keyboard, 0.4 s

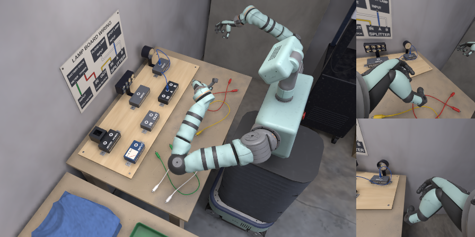R 227 1038 1292, -44 82 -36, -63 0 77, 24, tips 13 14 90, 13 65 92, 5 36 62. L 126 1029 925, 54 59 60, 79 -12 -60, 24, tips 13 -14 91, 13 -65 91, 5 -36 62. Base. Camera 2120, 0 82 58, 100 0 0

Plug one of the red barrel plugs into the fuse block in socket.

L> d59 f42 w56 i1 e13 j3 x1
